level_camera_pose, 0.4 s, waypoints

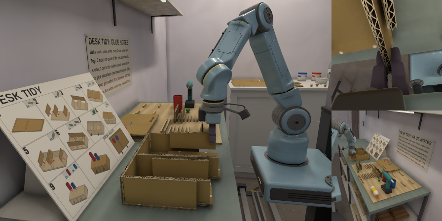R 137 277 680, 0 100 0, 16 0 99, 6. Base. Camera 1205, -1 26 96, 100 3 0
R534569420500600500516500599006 B500500500

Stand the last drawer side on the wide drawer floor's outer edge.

R534573421500600500516500599000
